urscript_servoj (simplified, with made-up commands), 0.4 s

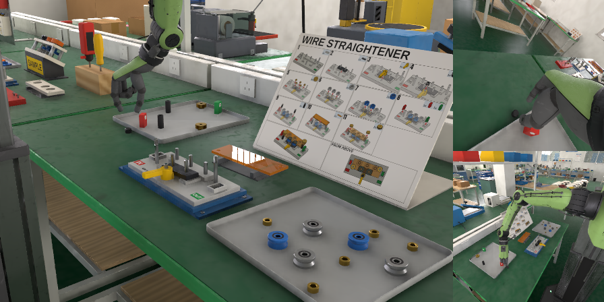R joints -62 80 77 34 50, 218 -520 69, 0 1 -100, 81 58 0, 18, tips 15 24 124, 15 71 126, 7 44 74, -10 40 66. Torso joints 821. Base. Camera -903 103 423, 71 -61 -35, -65 -76 1
servoj([-1.0899, 1.3977, 1.3449, 0.6001, 0.8735])
rq_move(208)
set_thumb([0.015, 0.024, 0.124])
set_index([0.015, 0.071, 0.126])
set_middle([0.007, 0.044, 0.074])
set_ring([-0.010, 0.040, 0.066])
set_torso([0.821])
set_base([0.000, 0.000, 0.0000])

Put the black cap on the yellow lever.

servoj([-1.0764, 1.3739, 1.3556, 0.5627, 0.9034])
set_index([0.016, 0.070, 0.125])
set_ring([-0.010, 0.040, 0.065])
set_base([0.000, 0.000, -0.0004])
